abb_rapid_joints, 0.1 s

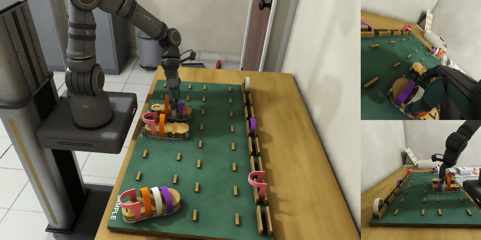R joints -87 5 -56 128 -34 69 142, 354 57 81, 14 -2 -99, 0 -100 2, 64, tips 13 1 104, 18 77 105, 4 78 105. Torso joints 460. Base. Camera 448 -790 650, -8 79 -61, 99 10 1
MoveAbsJ [-87.2,5.1,-55.6,127.9,-34.0,68.9,142.0], vmax, fine, tool0;
g_MoveTo 64.0;
Set_thumb [12.7,0.8,104.4];
Set_index [17.5,77.0,105.3];
Set_middle [3.7,77.7,105.3];
Set_torso [460.2];
Set_base [0.0,0.0,0.0];

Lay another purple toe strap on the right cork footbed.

MoveAbsJ [-79.4,14.3,-56.2,119.2,-28.4,65.4,130.8], vmax, fine, tool0;
Set_thumb [12.7,1.0,104.4];
Set_index [17.4,77.7,105.2];
Set_middle [3.3,78.7,105.3];
Set_base [0.0,-0.1,0.0];
